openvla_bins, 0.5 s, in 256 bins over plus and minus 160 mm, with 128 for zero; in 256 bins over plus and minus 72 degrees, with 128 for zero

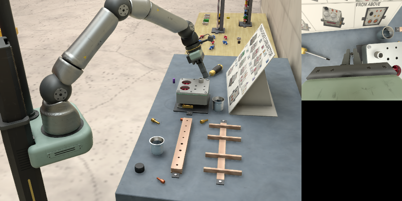R 247 -116 1610, 42 88 22, -21 33 -92, 9. Base. Camera 746, -4 -88 -47

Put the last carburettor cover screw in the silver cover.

101 120 113 123 146 100 0 128 128 128
